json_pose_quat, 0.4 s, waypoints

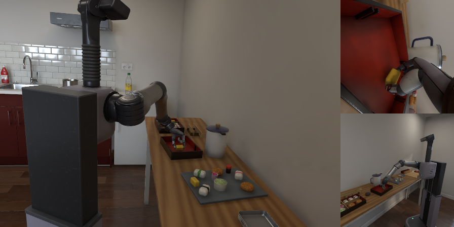R 569 -203 29, -38 -28 -88, 61 -80 -1, 24, tips 13 14 104, 13 66 105, 6 37 57, -8 35 51. Base. Camera -680 -596 557, 91 34 -25, 36 -93 7
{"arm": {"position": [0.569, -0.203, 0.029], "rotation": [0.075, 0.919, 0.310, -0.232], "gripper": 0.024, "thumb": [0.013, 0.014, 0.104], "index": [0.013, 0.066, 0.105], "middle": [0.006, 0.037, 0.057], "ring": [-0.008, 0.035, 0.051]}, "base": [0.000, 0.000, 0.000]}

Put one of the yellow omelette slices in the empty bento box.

{"arm": {"position": [0.569, -0.203, 0.027], "rotation": [0.091, 0.906, 0.307, -0.277], "gripper": 0.010, "thumb": [0.013, 0.018, 0.104], "index": [0.012, 0.061, 0.105], "middle": [0.006, 0.037, 0.058], "ring": [-0.008, 0.034, 0.051]}}
